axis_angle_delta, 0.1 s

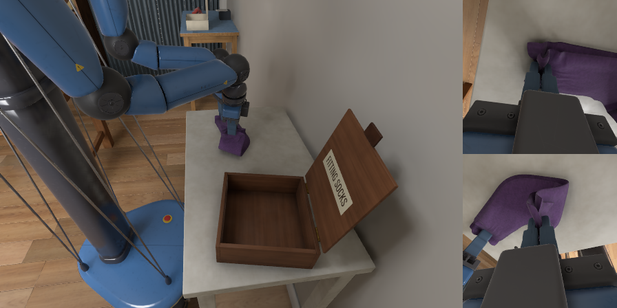R 412 92 84, -1 18 -98, -19 -97 -17, 7. L 376 284 16, 5 -11 -99, 40 -91 12, 7. Base. Camera 401 -548 539, 1 75 -66, 100 0 1

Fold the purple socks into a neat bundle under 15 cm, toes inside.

right position: 0.3 3.2 -0.5; rotation: 0.13 -0.10 0.99 8.6; gripper: 0.7
left position: -0.1 -0.1 -0.4; rotation: -0.71 0.70 -0.01 0.2; gripper: 0.5
base: 0.0 0.0 0.0
